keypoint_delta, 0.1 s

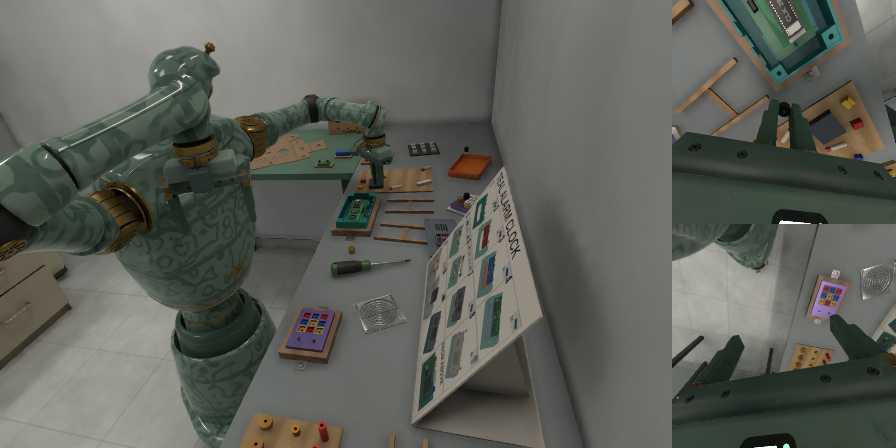R -254 322 593, -1 100 1, 98 1 19, 110. L 70 529 1123, 1 100 1, -48 -1 88, 15. Base. Camera 1404, -6 51 86, 99 12 0

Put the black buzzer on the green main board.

R500500500 L472500456500501496495501503 B500500500
